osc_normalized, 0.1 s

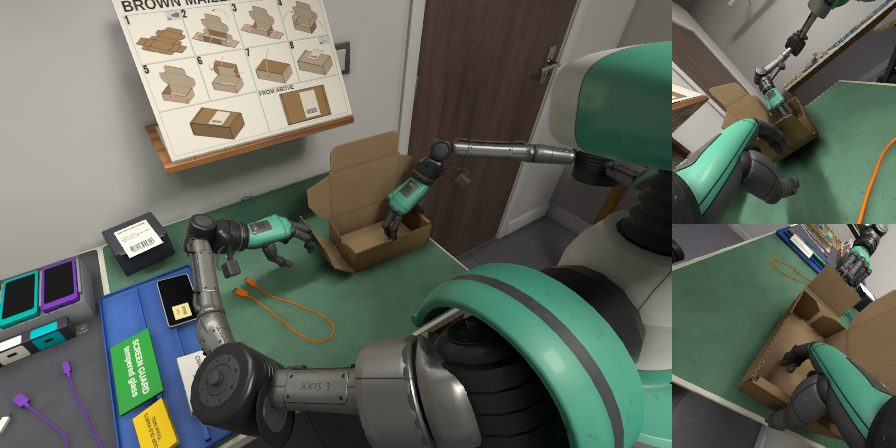R 506 -95 871, 0 -10 -99, 5 99 -10, 65, tips 15 7 124, 24 88 125, 6 86 125, -10 41 65, -22 39 58. L 525 206 922, -3 -46 -89, 4 88 -46, 40, tips 15 -19 124, 24 -74 125, 6 -74 125, -10 -40 67, -21 -39 60. Base. Camera -32 432 1502, 66 -39 -64, -52 -86 -2

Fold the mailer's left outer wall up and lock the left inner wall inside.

[0.000, 0.000, 0.000, 0.000, 0.000, 0.000, -0.34, 0.000, 0.000, 0.000, 0.000, 0.000, 0.000, 0.000, 0.000, 0.000, 0.000, 0.000, 0.000, 0.000, 0.000, 0.000, -0.003, -0.037, 0.006, -0.024, 0.005, 0.001, 0.16, 0.000, 0.000, 0.000, 0.000, 0.000, 0.000, 0.000, 0.000, 0.000, 0.000, 0.000, 0.000, 0.000, 0.000, 0.000, 0.000, 0.000, 0.000]
